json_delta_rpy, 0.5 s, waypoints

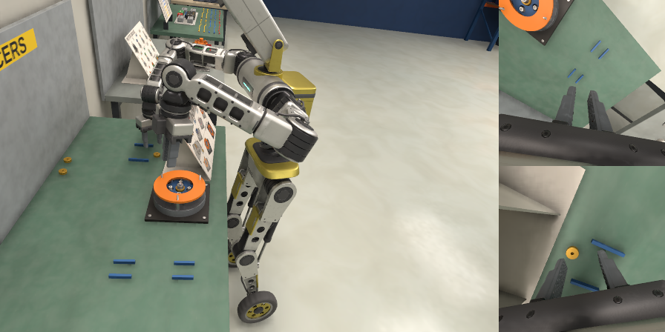R 436 -136 85, 1 -1 -100, 91 40 0, 49. L 431 384 353, 12 3 -99, -24 97 0, 20. Base. Camera 511 1076 824, -32 -76 -56, -94 31 12

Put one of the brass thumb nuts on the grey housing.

{"right": {"position": {"x": -16.5, "y": -19.4, "z": -26.0}, "rotation": {"roll": 0.6, "pitch": 0.4, "yaw": -1.5}}, "left": {"position": {"x": -0.1, "y": 0.3, "z": 0.1}}, "base": {"forward": -0.1, "left": -0.1, "turn_left": 0.0}}
